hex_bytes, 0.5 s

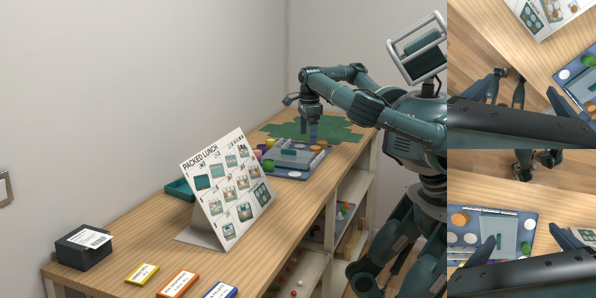R 345 539 1771, -1 99 -12, -12 -12 -99, 110. L 280 492 1492, 0 100 0, -10 0 99, 110. Base. Camera 751, -1 34 94, 100 3 0

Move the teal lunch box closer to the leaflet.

6927A987A55282FC90000800800800800800800000800800800
